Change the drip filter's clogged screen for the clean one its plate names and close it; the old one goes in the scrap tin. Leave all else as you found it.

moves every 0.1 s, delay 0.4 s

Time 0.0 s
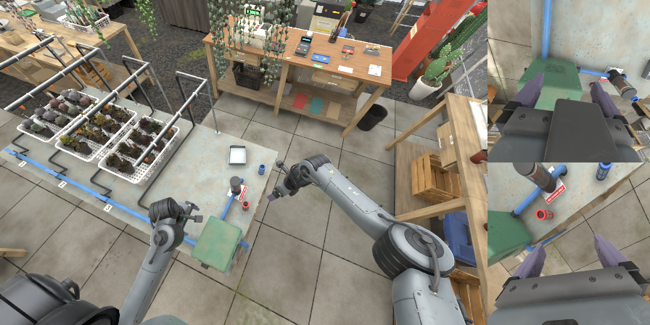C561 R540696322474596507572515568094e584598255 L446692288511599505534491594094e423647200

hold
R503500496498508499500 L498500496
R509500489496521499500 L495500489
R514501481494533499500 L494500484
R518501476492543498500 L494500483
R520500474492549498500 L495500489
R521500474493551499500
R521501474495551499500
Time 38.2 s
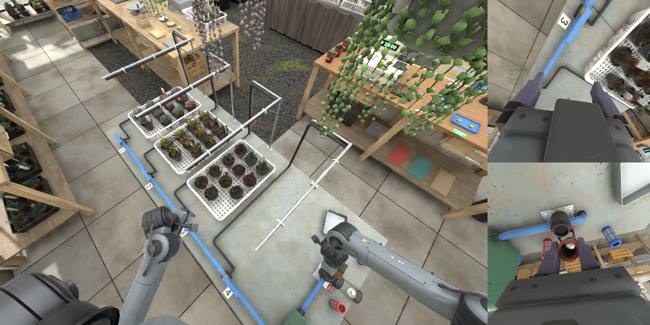C561 R598711249533593481576486564035e615599223 L444689283511599505535491593094e424641194

R523499536520526502500
R523500536520526503500
R523500536520527505500
R523502534520527506500
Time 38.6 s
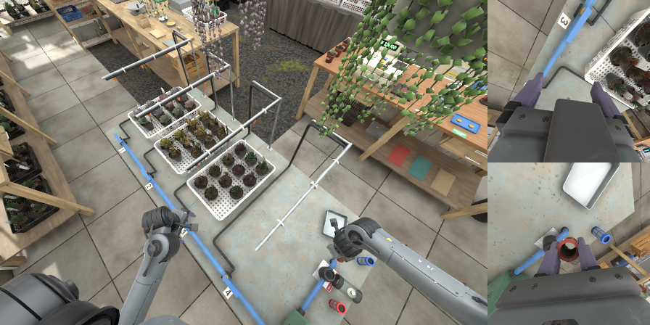C561 R606707265529596498594472521035e619597216 L444689283511599505535491593094e424641194

R521505533519525507500
R516513526517522507500
R511520519514519507500
R505524510510513505500
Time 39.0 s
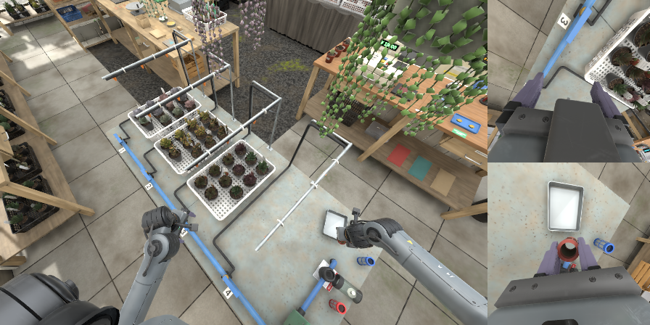C561 R617707281525595516594480473035e621598211 L444689283511599505535491593094e424641194

R501523504506508503500
R499514501503504502500
hold
R500500500
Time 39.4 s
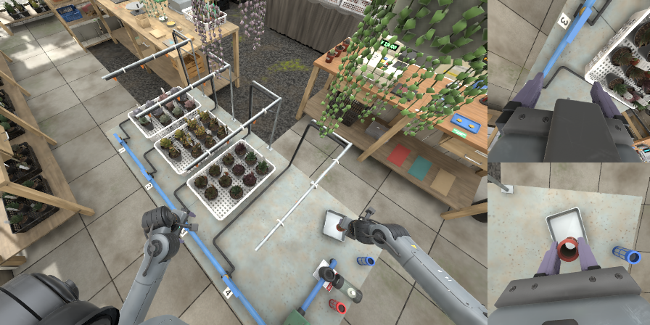C561 R623715290523593529583497444035e618604210 L444689283511599505535491593094e424641194

hold
hold
hold
R500512500
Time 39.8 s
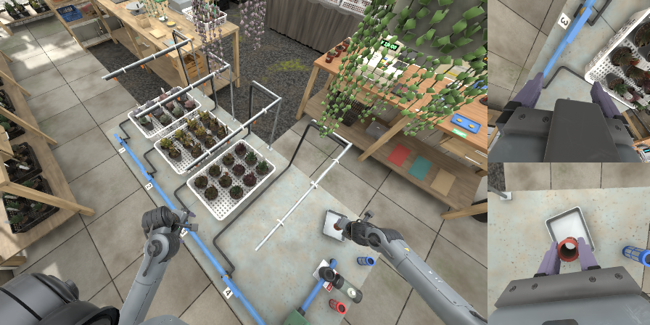C561 R623719290522593531581500441035e617607210 L444689283511599505535491593094e424641194

R499524500
R498527499
R500524500
R501520500
R500514500
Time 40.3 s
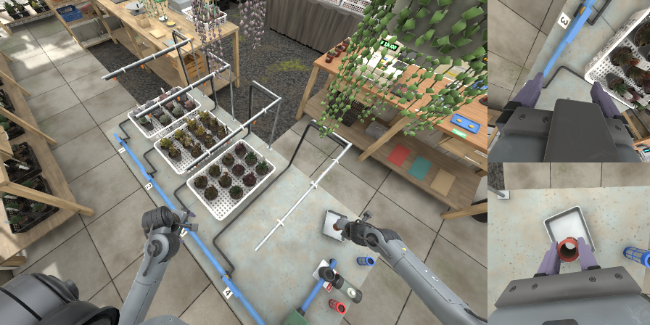C561 R622724290522593531581500441035e615610211 L444689283511599505535491593094e424641194

hold
R500501500
hold
R500500500
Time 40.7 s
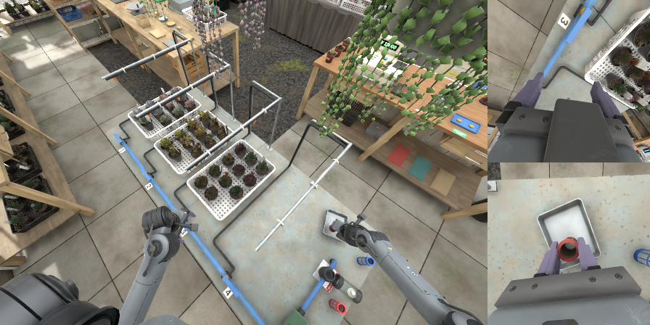C561 R622733290522593531581500441035e610615215 L444689283511599505535491593094e424641194

R500500500500499500525
hold
hold
hold
hold
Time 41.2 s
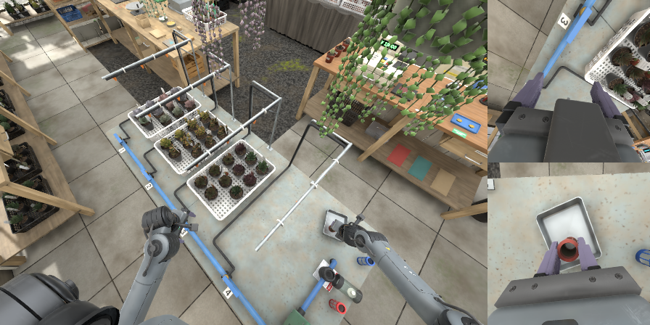C561 R622733290522593531581500441035e610615215 L444689283511599505535491593094e424641194

hold
hold
hold
R500498500500501500500
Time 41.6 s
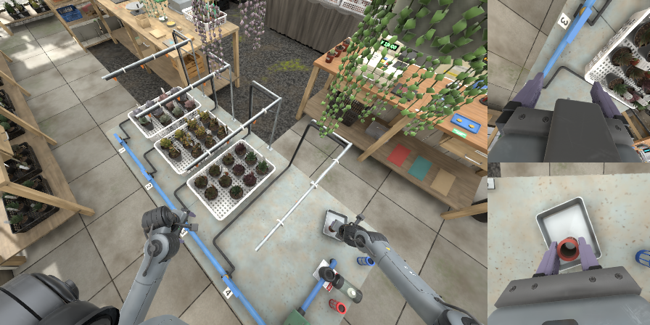C561 R622733290522593531581500442052e610615215 L444689283511599505535491593094e424641194

R500486500500503500500
R500473498499504501500
R499469491499506501500
R496472482499507502500
R492483469499508502500
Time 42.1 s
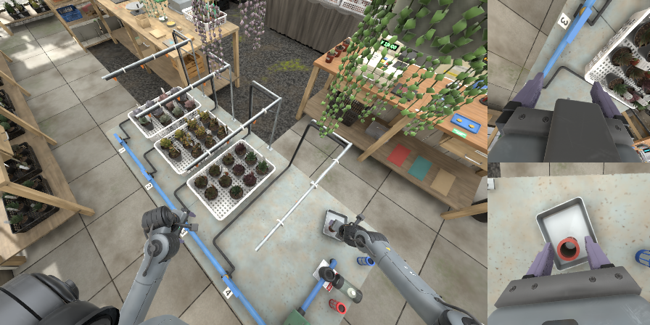C561 R622732290522593531581500441060e611614214 L444689283511599505535491593094e424641194

R490494459499508501500e513490473
R488501453499508502500
R487503452499508502500
R487504450498507501500
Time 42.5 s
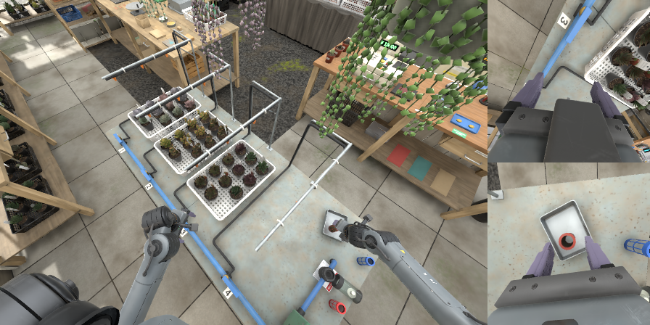C561 R621719284523593528575501433060e619607204 L444689283511599505535491593094e424641194

R487504450498507501500
R488504451499508501500
R488503451499508501500
R488503451499508501500
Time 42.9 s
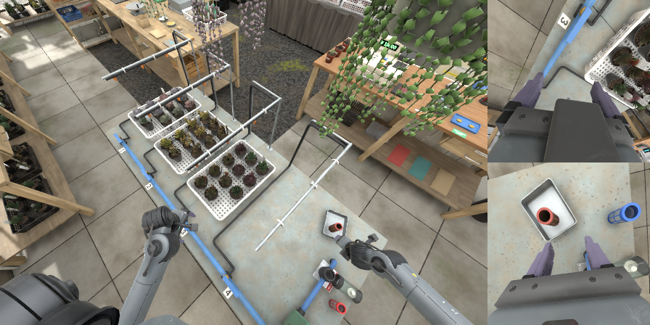C561 R615720263524594523566501425060e622604191 L444689283511599505535491593094e424641194

R488503452499508501500
R488504452499508501500
R488503453499507501500
R489503457500506500500
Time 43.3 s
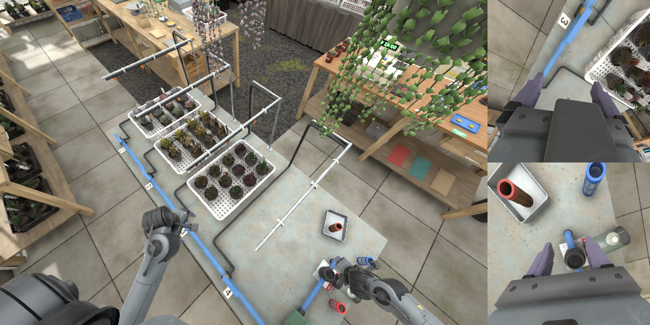C561 R610721241525595518556501417060e624601179 L444689283511599505535491593094e424641194

R491502464500506500500
R492502471499505500500e501495493
R495501479499504500500
R497501489
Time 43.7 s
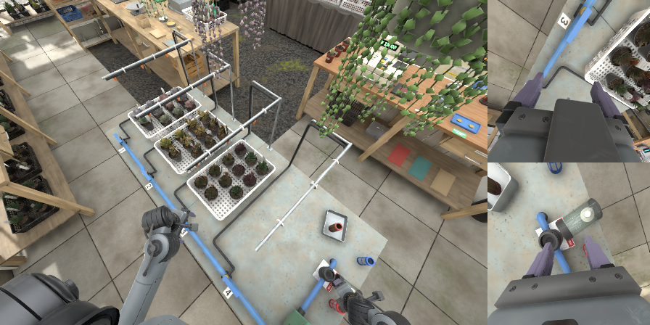C561 R604722220526596514546501411060e624598169 L444689283511599505535491593094e424641194

hold
R500500500
hold
hold
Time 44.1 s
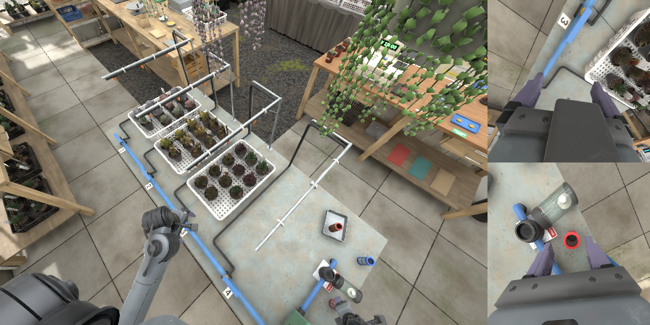C561 R601723208527596511540500408060e624596166 L444689283511599505535491593094e424641194

R503512502
R507524503
R507527503
R506525502
R505520502
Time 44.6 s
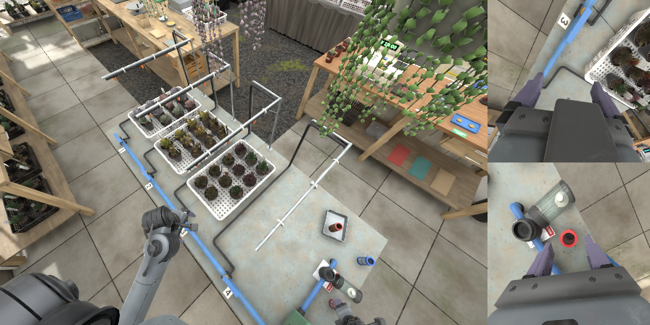C561 R601723208527596511540500408060e624598167 L444689283511599505535491593094e424641194

R504514502
R503507501
hold
hold
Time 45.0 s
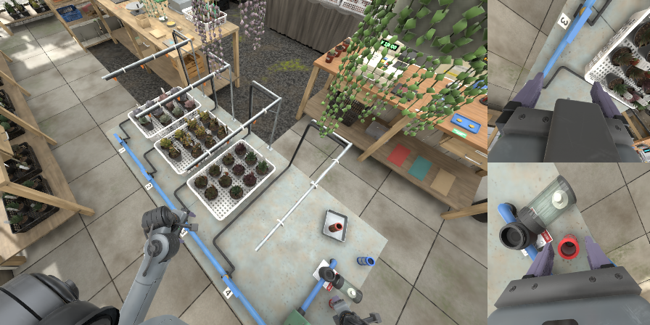C561 R604735209527596511540500408060e621605171 L444689283511599505535491593094e424641194

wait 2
R500500500501500500460
R500500500501500500460
R500500499500500500460
R500500500
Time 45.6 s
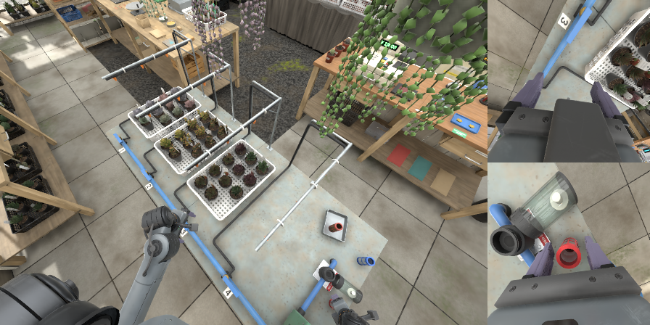C561 R605738210527596511540500408060e621606172 L444689283511599505535491593094e424641194

hold
R500500500500500500460
R500500500500500500464
hold
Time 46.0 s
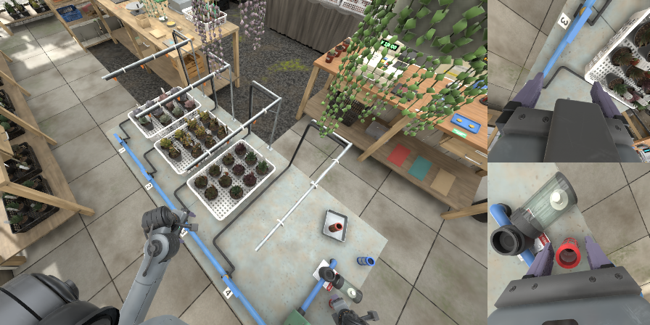C561 R605738210527596512540500408051e621606172 L444689283511599505535491593094e424641194

R500492500
R500478500500499500500
R500465501500498500500
R500455501500497500500
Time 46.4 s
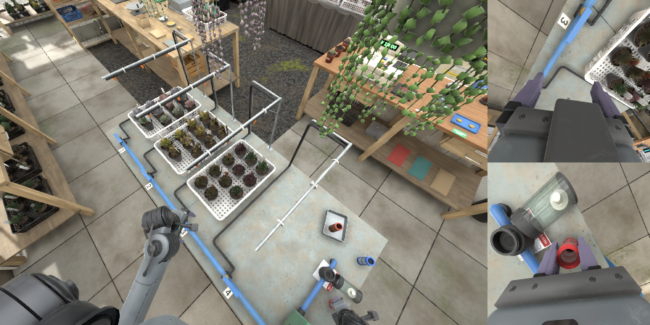C561 R605738210527596512540500408036e621606172 L444689283511599505535491593094e424641194

R499454507500495500500
R499461515500493500500
R497472529500492501500
R495484541499489501500
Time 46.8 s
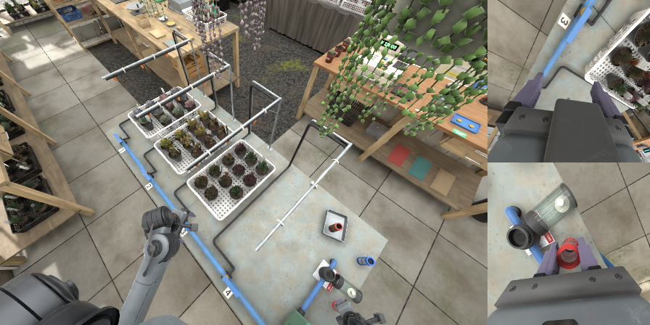C561 R605723210527596513543500409036e624595166 L444689283511599505535491593094e424641194

R494495547499488500500
R495503546500488499500e500516528
R496511537501489500500e498515527
R498520525500491500500e496516520
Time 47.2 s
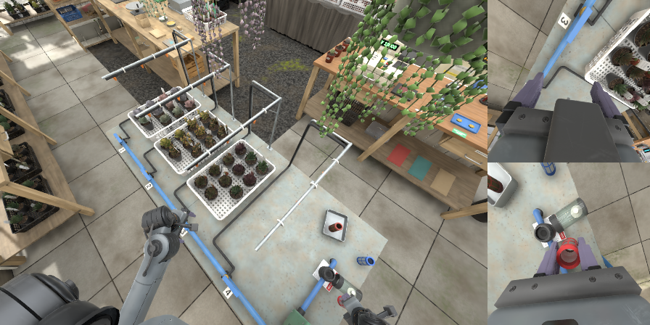C561 R604710222524596516554500416036e626590167 L444689283511599505535491593094e424641194

R498524513500493500500e495516513
R498521505501496500500
R500514501501498500500
hold
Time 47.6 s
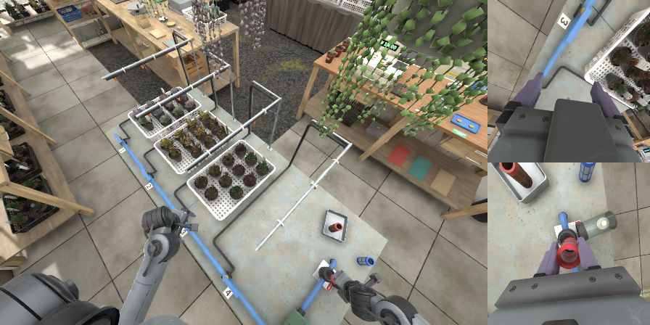C561 R602715238521596520567500426036e625598178 L444689283511599505535491593094e424641194

R500501499
R500500499
hold
hold
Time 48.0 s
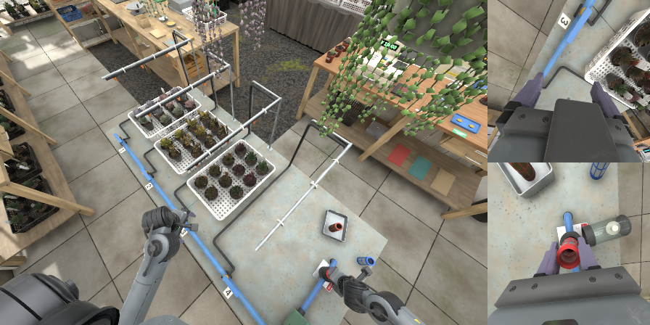C561 R602722240521596521571501429036e624601180 L444689283511599505535491593094e424641194

hold
R500501500
R500503500
R500505500
R500505500
R500505500
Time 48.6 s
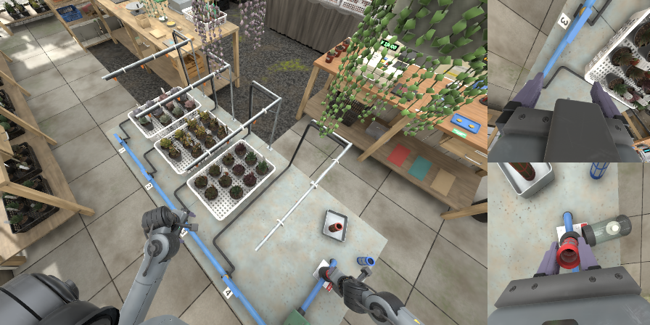C561 R602722240521596521571501429036e624602180 L444689283511599505535491593094e424641194

R500506500
R500506500
R499505500
R500504500
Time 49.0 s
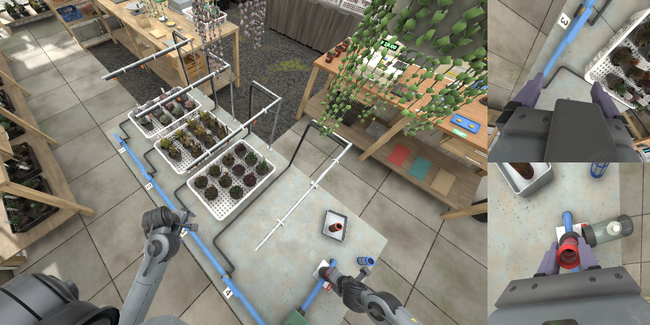C561 R602724239521596521571501429036e623603180 L444689283511599505535491593094e424641194

R500503500
hold
R500500500
hold
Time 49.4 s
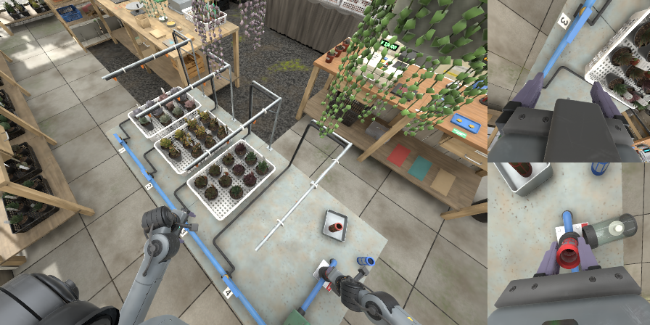C561 R602726240521596521571501429036e623604181 L444689283511599505535491593094e424641194

R500500500500500500540
R500500500500500500540
R500500500500500500540
R500500500500500500540
R500500500500500500531
hold
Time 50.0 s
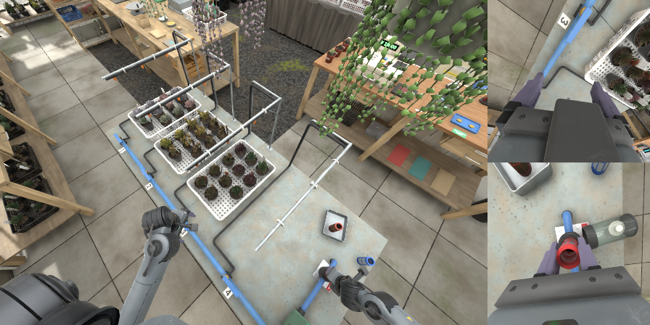C561 R602727239521596521571500429038e623604181 L444689283511599505535491593094e424641194

hold
hold
R500494499
R498480498501503502500
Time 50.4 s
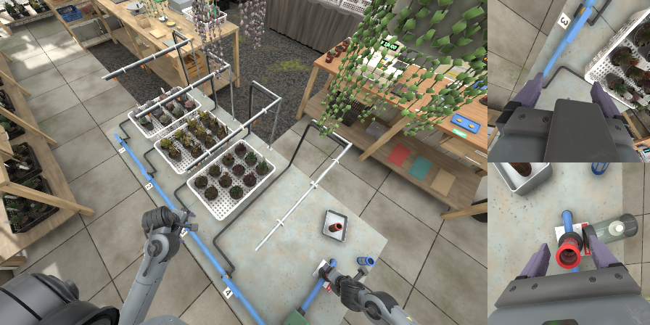C561 R602727239521596521571500429081e623604181 L444689283511599505535491593094e424641194

R499468495502507505500
R503465490503512510500
R511471486505517515500
R520483482505523519500
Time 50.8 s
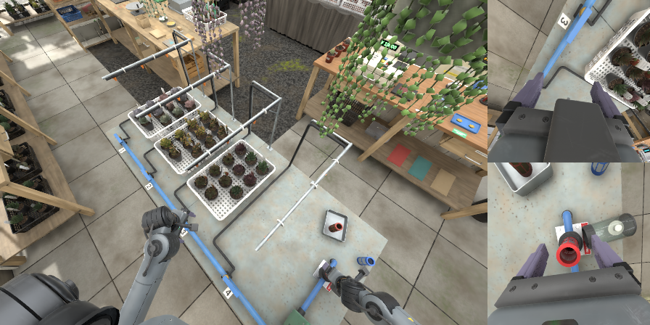C561 R601723239520596522569502428084e624602179 L444689283511599505535491593094e424641194

R526493479505527523500
R529498478504528524500
R529501478502527524500
R527507480500527525500
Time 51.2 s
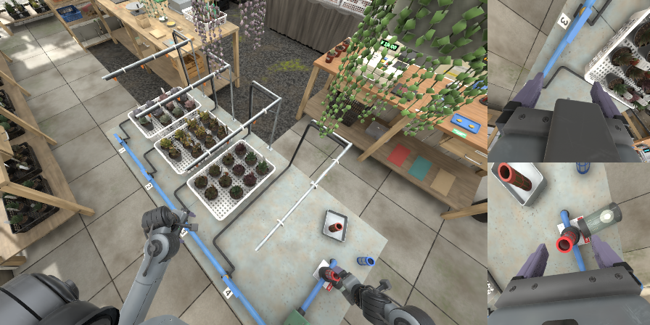C561 R606710233505597525546519413084e627589167 L444689283511599505535491593094e424641194

R524515482498527526500
R520526486496526526500
R516534489495524525500
R512535493494520522500
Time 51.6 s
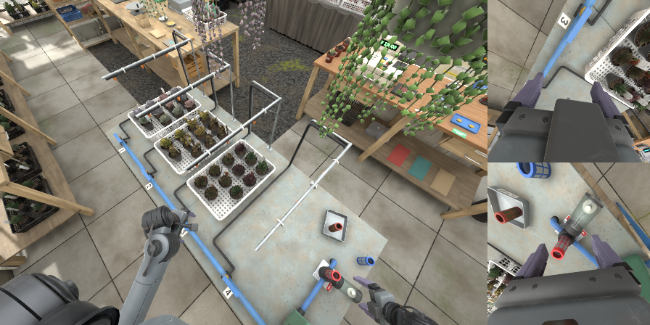C561 R619711223481593531495531405084e626583161 L444689283511599505535491593094e424641194

R510531494494517519500
R509525495495513515500
R506518495496509510500
R503508498
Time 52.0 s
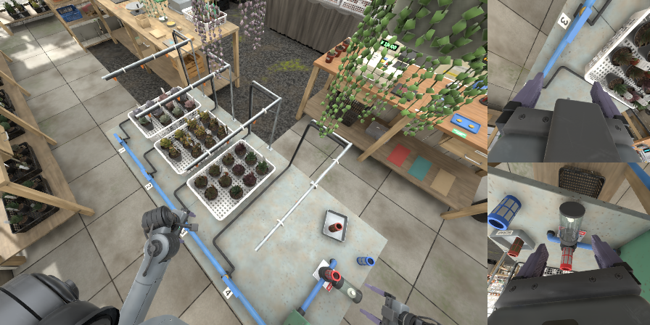C561 R626725218459584536452514413084e624597168 L444689283511599505535491593094e424641194

hold
R502500500
hold
hold
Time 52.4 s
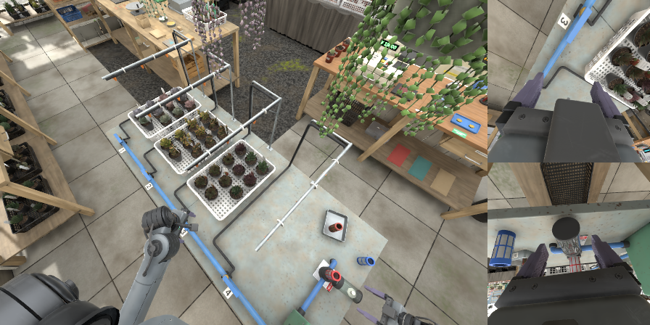C561 R628733216451578538439500421084e619610176 L444689283511599505535491593094e424641194

hold
hold
R494509505
R488519509
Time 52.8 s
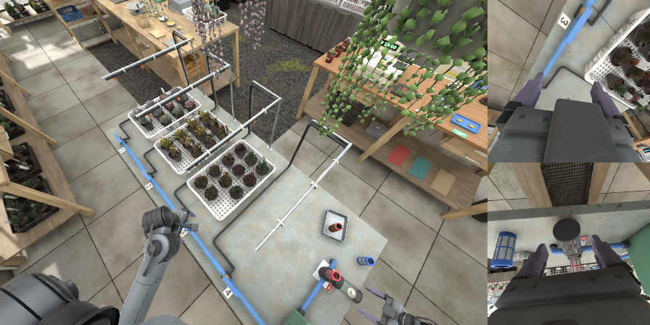C561 R629733216451579538439500421084e619610176 L444689283511599505535491593094e424641194

R484523511
R487521510
R490516507
R493512505
R497507502
